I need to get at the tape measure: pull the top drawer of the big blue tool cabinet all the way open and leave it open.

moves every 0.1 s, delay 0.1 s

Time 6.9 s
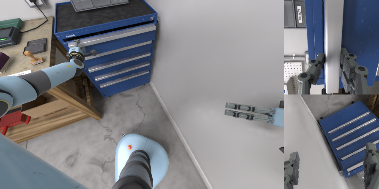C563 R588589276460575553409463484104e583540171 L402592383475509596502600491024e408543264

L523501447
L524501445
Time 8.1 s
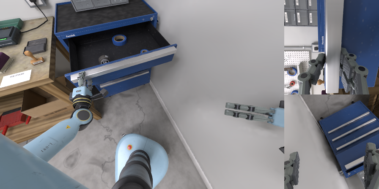C563 R588589276460575553409463484104e583540171 L427592320475507597502600493023e415542207

L512499473500500500500
L510499479
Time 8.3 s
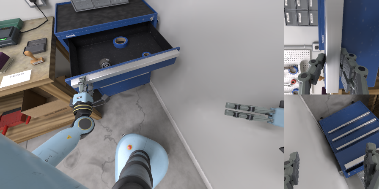C563 R588589276460575553409463484104e583540171 L429592313475507597501600493023e418540201

L508498484500500500500
L506498488
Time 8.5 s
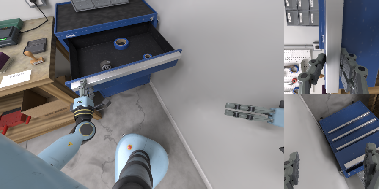C563 R588589276460575553409463484104e583540171 L431592309475506597501600494023e421539198

L504498492
hold
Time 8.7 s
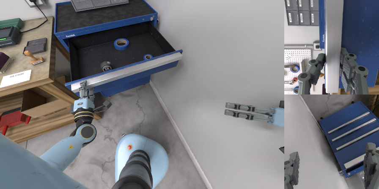C563 R588589276460575553409463484104e584540171 L432592308475506597501600494023e422538196

hold
L503499496500500499535
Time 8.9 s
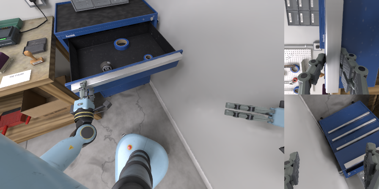C563 R588589276460575553409463484104e584540171 L432592308475506597501600494023e422538196

L502500498
hold
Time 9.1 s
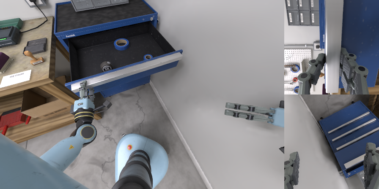C563 R588589276460575553409463484104e584540171 L432592308475505597501600495025e422538196

R500500500 L499500498
L495500492
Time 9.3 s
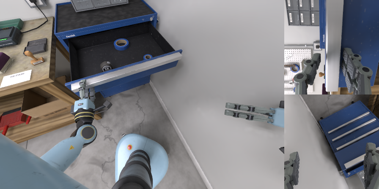C562 R588589276460575553409463484104e583540171 L432592308475506597501600494048e422538197

L491499482
L487498468
